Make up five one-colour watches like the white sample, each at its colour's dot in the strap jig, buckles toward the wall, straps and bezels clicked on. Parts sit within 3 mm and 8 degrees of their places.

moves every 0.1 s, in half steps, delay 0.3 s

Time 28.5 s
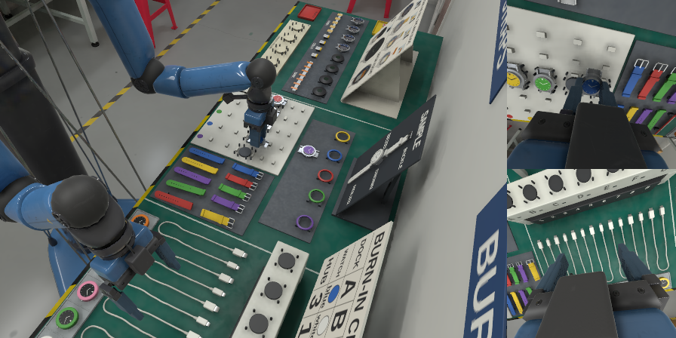C551 R460668317534592481451500413094e384661361 L506703448500600499458499409033e430663465

hold
hold
hold
L500508500
L500516500
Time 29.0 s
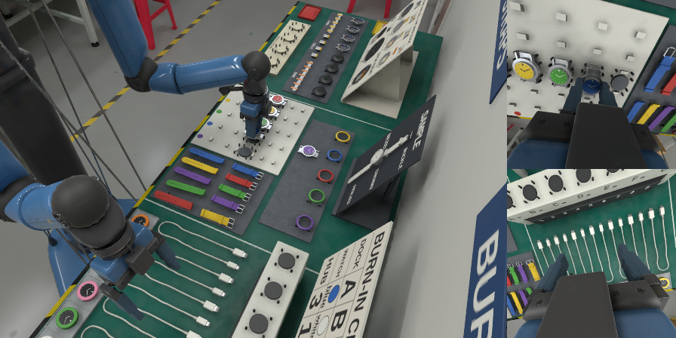C551 R460668317533592481450500413094e384661361 L505705454500600500458500409033e427663466

L500518500
L500516500
hold
hold
hold
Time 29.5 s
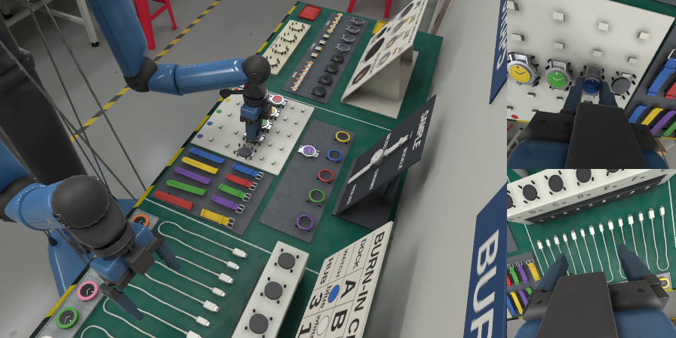C551 R460668317533592481450500413094e384661361 L505709454500600500458500409033e427663466

L500500500500500500510
L500500500500500500508
hold
hold
hold
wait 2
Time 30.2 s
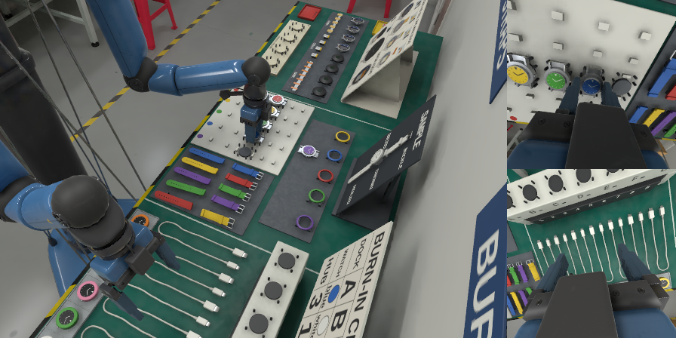C551 R460668317533592481450500413094e384661361 L505709454500600500458500409041e427663466

hold
L499492502
L503484500
L526478490
L554476482500498500503
L576484477
L587494473500496500500
L589498470500496500500
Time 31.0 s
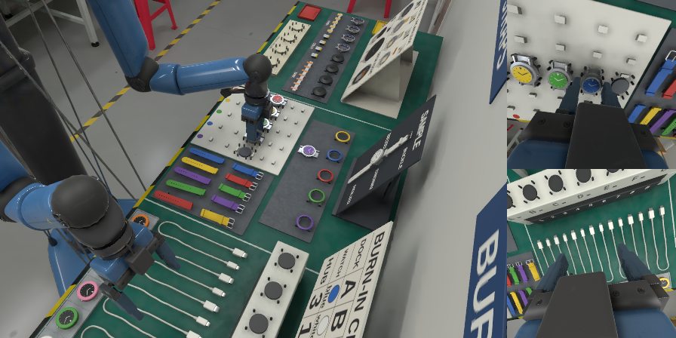C551 R460668317534592481450500413094e384661361 L509705453500600500458500409041e433662465

L589500470500496500500
L588500471500496500500
L584502473500496500500
L566508479
L544514487500498497500
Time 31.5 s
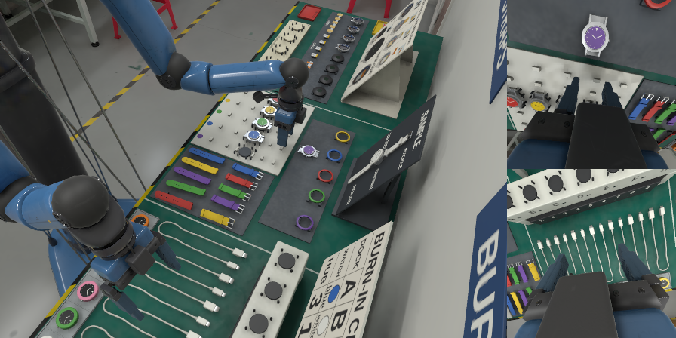C551 R460668317533592481450500413094e384661361 L533704445499600500462500408044e457653460

L521510494
hold
L500498500
hold
L500500500
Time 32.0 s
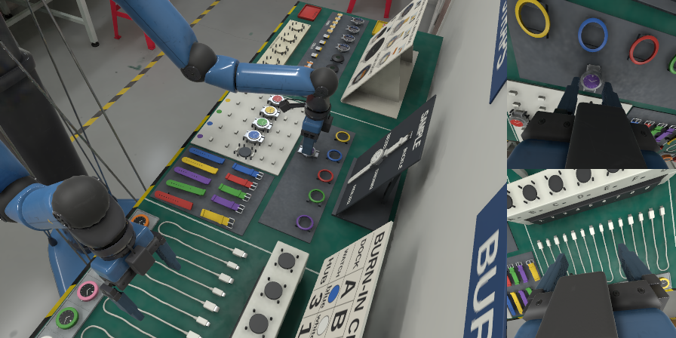C551 R460668317533592481450500413094e384661361 L546707441500600500464500407044e467647457

L500508500
L500516500
L500518500
L499518502
hold
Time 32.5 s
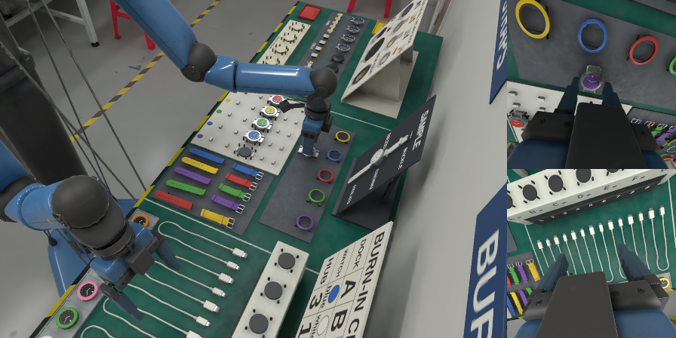C551 R460668317533592481450500413094e384661361 L546708441500600500464500407044e467647457

hold
L498500499500500500460
L498500499500500500460
L500500500500500500460
hold
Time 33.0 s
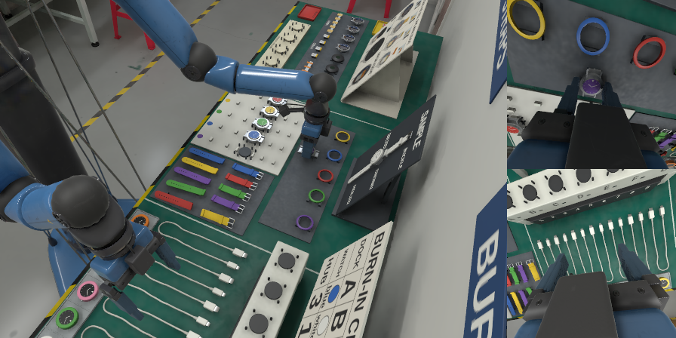C551 R460668317533592481450500413094e384661361 L546711441500600500464500407044e467647457

L500500500500500500490
L500500500500500500490
L500500500500500500490
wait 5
L500484500
L494470501
L469464500500502500500
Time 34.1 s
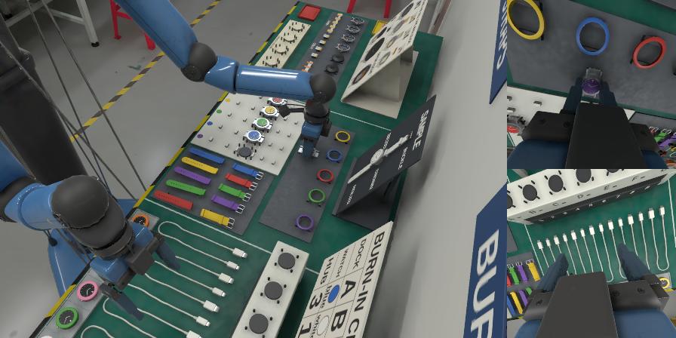C551 R460668317533592481450500413094e384661361 L546711441500600500464500407033e467646457

L439468499
L413478499500504500500
L399488497
L393496498499504502500
L393500498
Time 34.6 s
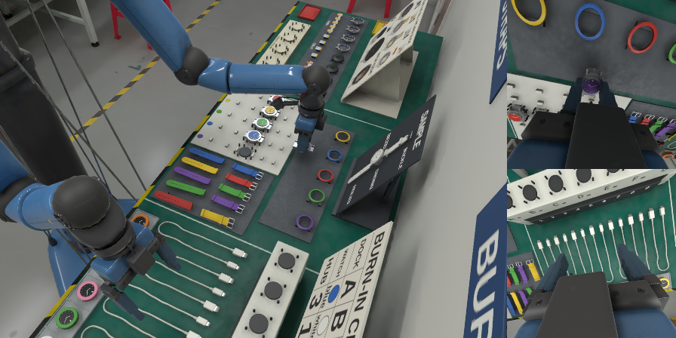C551 R460668317533592481450500413094e384661361 L537703441501600500462500407033e456654458

L393502498500504503500
L398506499
L420512499
L449514499500502500500
L476508498
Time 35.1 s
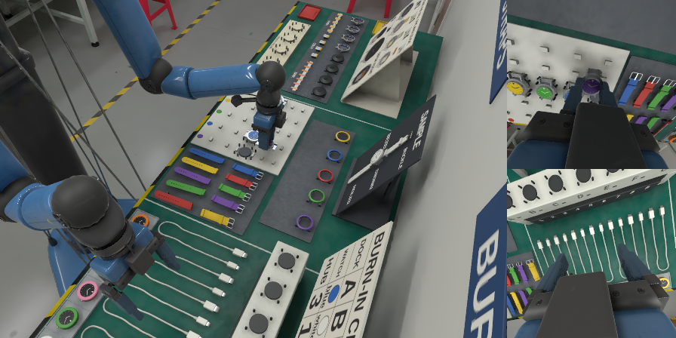C551 R460668317533592481450500413094e384661361 L508703440500600500459500409033e431663463

L493504499
hold
hold
L499508502
L499516502
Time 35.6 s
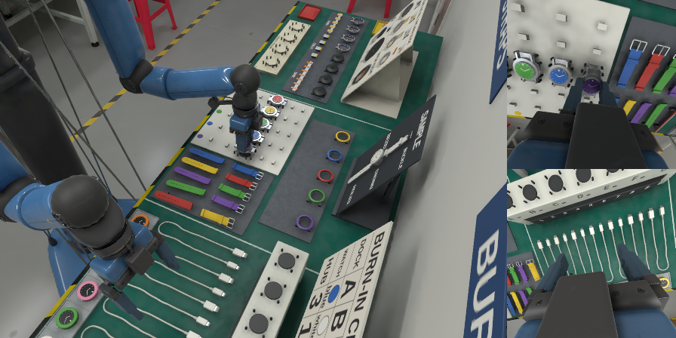C551 R460668317533592481450500413094e384661361 L498705440500600500458500409033e424664465

L499518502
L500514500
L500508500
hold
hold
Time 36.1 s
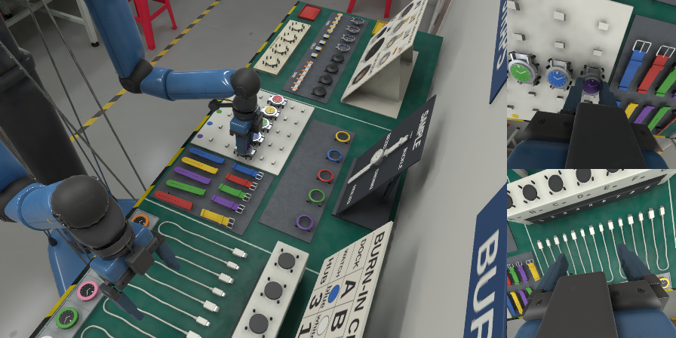C551 R460668317533592481450500413094e384661361 L498708440500600500458500409033e423664465

L500500500500500500510
L500500500500500500508
hold
hold
hold
hold
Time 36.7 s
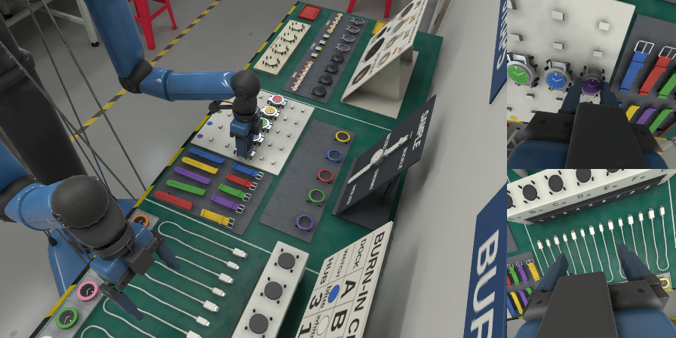C551 R460668317533592481450500413094e384661361 L498709440500600500458500409043e423664465

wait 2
L499492502
L495484496
L479478475
L458476450500498500489
L442484432
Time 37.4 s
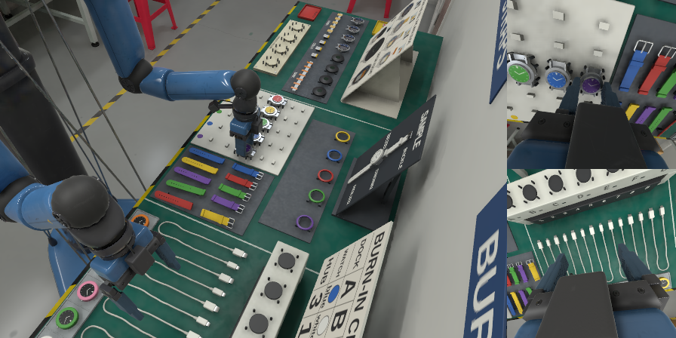C551 R460668317533592481450500413094e384661361 L498707440500600500458500409041e423664465

L433494421
L429500416
L429500416499498502500
L431500417
L431500417499498502500
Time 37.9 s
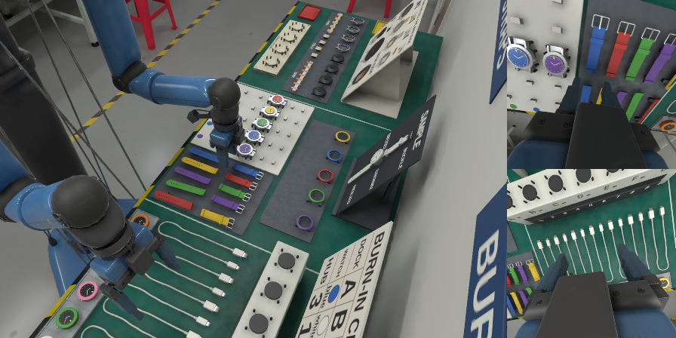C551 R460668317533592481450500413094e384661361 L482704421501600501459501409030e418664465

L430502414
L432506419499498502500
L447510436
L465514458
L484508479
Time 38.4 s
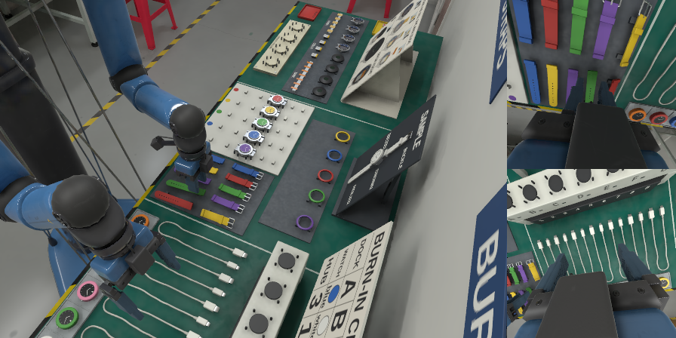C551 R460668317533592481450500413094e384661361 L464705398501600501461501408030e419664462

hold
L500500500
hold
L494502501
L468508510
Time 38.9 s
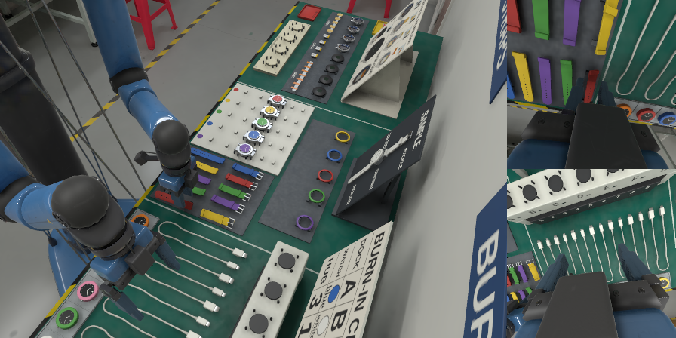C551 R460668317533592481450500413094e384661361 L459706393500600500461500408030e419664460

L445514517
L459518513
L485520506
L497516497
L498510490
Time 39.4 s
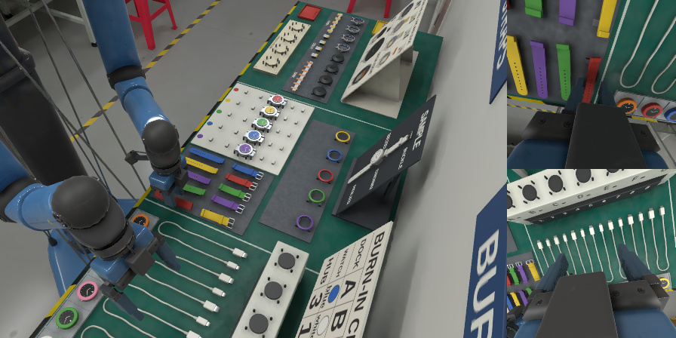C551 R460668317533592481450500413094e384661361 L451709395500600500461500408030e416664465

L497506487
L498506490
L495506493
L495506496
hold
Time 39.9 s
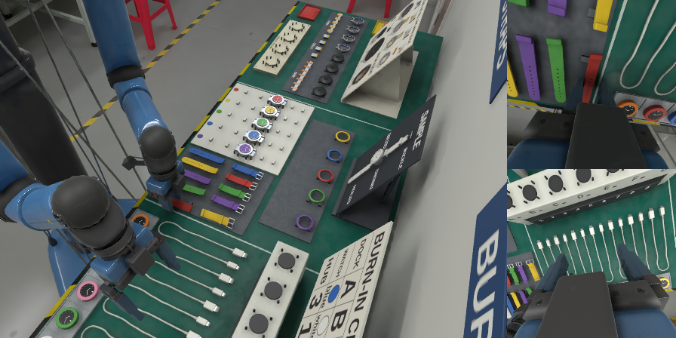C551 R460668317533592481450500413094e384661361 L450712393500600500461500408030e416664464

L502502501
hold
L500500503
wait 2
L513500497
L525500492
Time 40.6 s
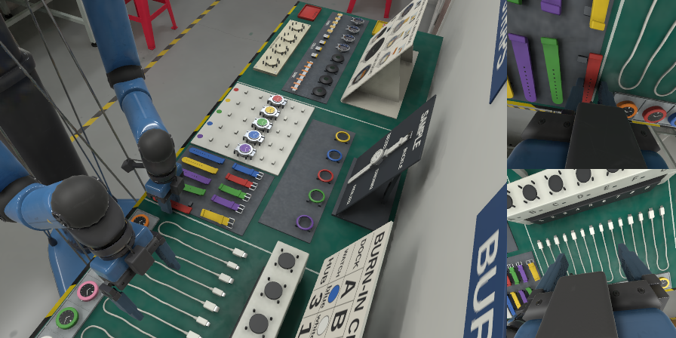C551 R460668317533592481450500413094e384661361 L450713393500600500461500408030e416664464

L530500489500502500500
L529500490
L518500494
L507500498
L500500500500500500470
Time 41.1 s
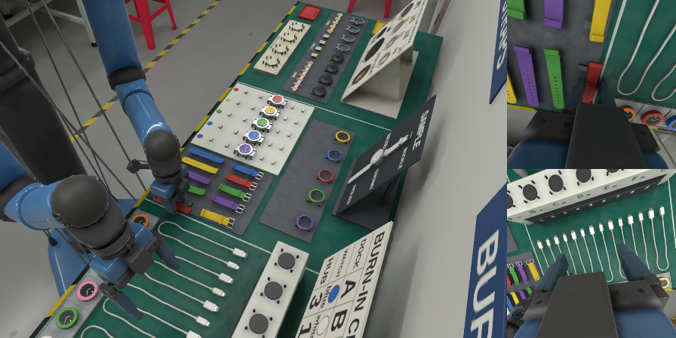C551 R460668317534592481450500413094e384661361 L455713391500600500460500408030e418664461

L500500500
hold
hold
hold
hold
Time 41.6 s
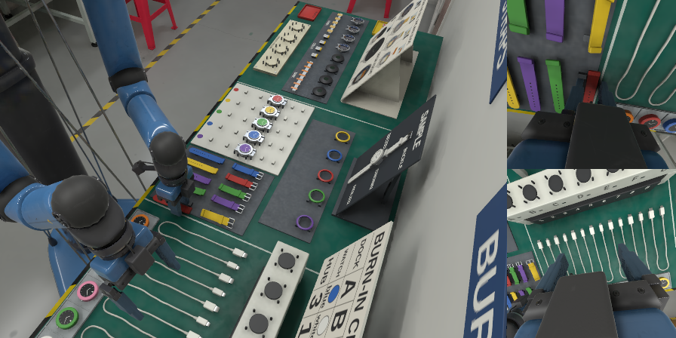C551 R460668317533592481450500413094e384661361 L456713391500600500460500408030e419664460

hold
hold
L499474502
L501452506
L516454528
L530470558
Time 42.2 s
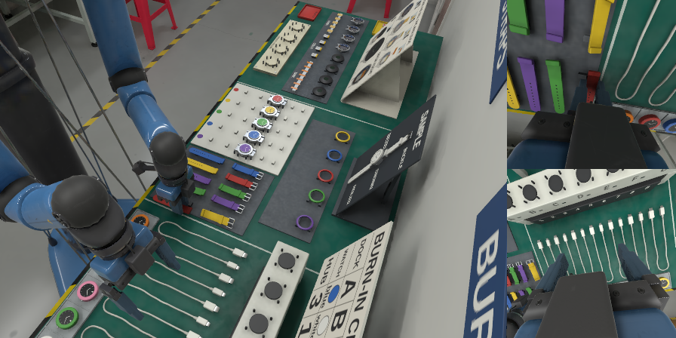C551 R460668317533592481450500413094e384661361 L456713391500600500460500408019e419664460

L542484581
L549496595
L550500600501502498500
L550500600
L551500599
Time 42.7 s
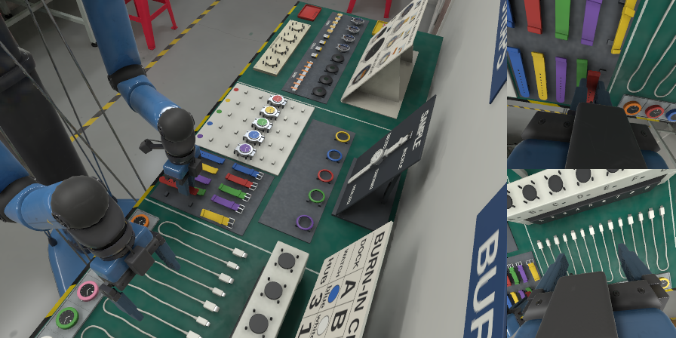C551 R460668317534592481451500413094e384661361 L464704405499600500460499408019e415664467

L552500600
L552500600
L550502600
L551502602501502498500
L552500600
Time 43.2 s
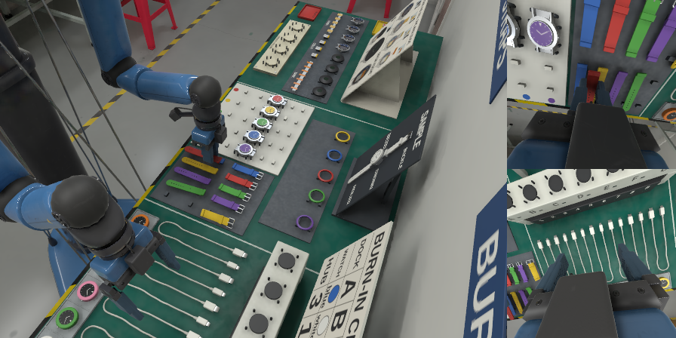C551 R460668317534592481451500413094e384661361 L477704432499600499459499409019e410664470

L552500600
L552500600
L552500600
L552500600
L552500600
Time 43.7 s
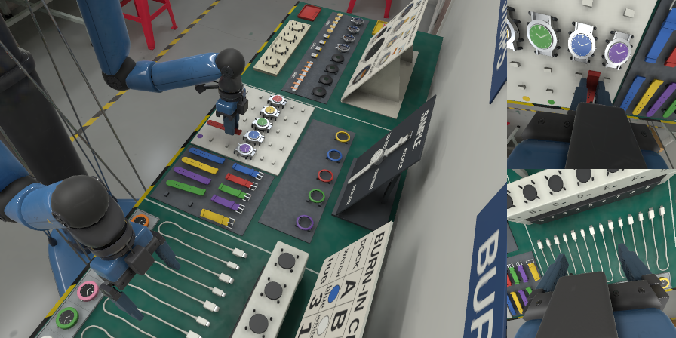C551 R460668317534592481451500413094e384661361 L491704460500600499459499409019e415664468

L552500600
L554502601
L552508597503502500500
L539518576
L526524550
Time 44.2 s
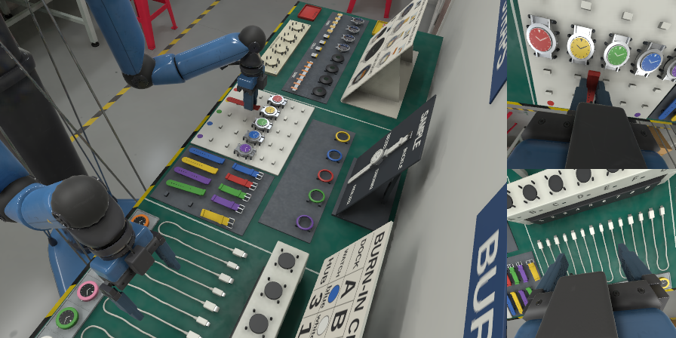C551 R460668317534592481451500413094e384661361 L505704487500600499459499409019e430663472

L514516524501500498500
hold
hold
hold
L500502500
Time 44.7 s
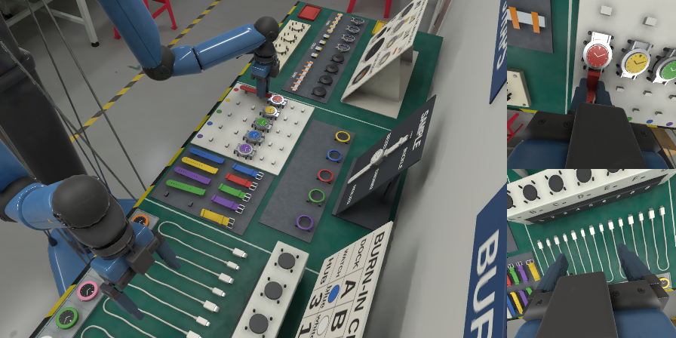C551 R460668317533592481451500413094e384661361 L512708502500600500458500409019e437661476

L497506500
L497508500
L500508500
L500512500
L500518500
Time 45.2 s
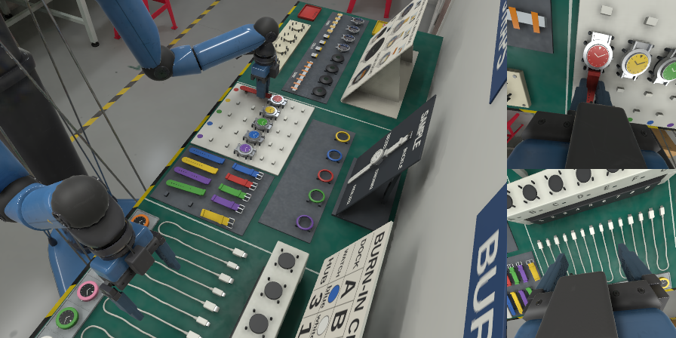C551 R460668317533592481450500413094e384661361 L512709502500600500458500409019e437661476

L498520499
L497526500
hold
L498520499
L498506499
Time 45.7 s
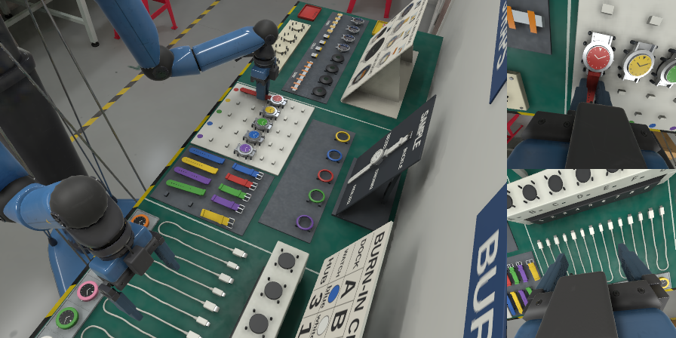C551 R459668316534592481450500413094e384661361 L512711502501600501458501409019e437661476

L498494499
L498492499
hold
hold
hold
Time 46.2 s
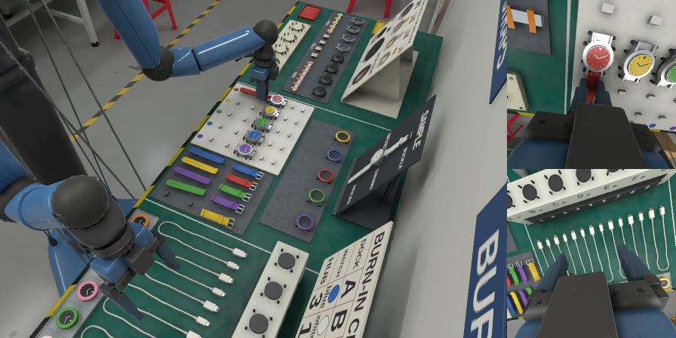C551 R460668317533592481451500413094e385661361 L512711502500600500458500409019e437661476

R500500500
L500500500
L500502500500500500510
L500504500500500500508
L501506498
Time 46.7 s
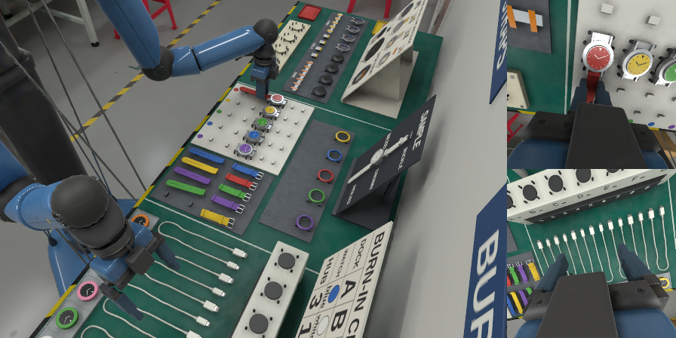C551 R460668317533592481450500413094e384661361 L512710502500600500458500409019e437661476

hold
hold
hold
hold
hold
